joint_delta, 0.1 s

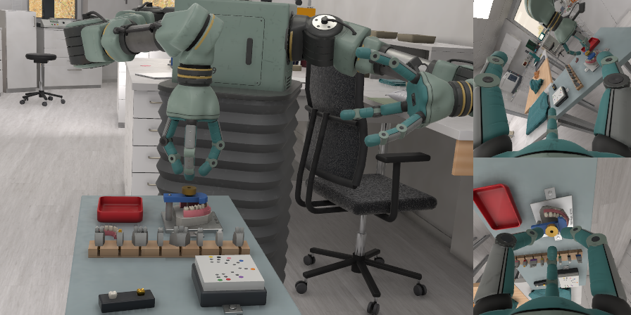R joints 86 3 -79 73 -140 123 134, 541 39 103, 1 0 -100, 32 95 0, 33, tips 0 -25 147, 21 12 146, -21 12 146. L joints 54 69 -49 81 -43 77 143, 534 320 242, 31 -95 -8, -88 -25 -40, 142, tips 0 82 147, 71 -41 147, -71 -41 147. Torso joints 396. Base. Camera 1608 321 381, -96 -18 -22, -20 98 6

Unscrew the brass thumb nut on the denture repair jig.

R495501499500498496501499t500500500i500500500m500500500 B500500500
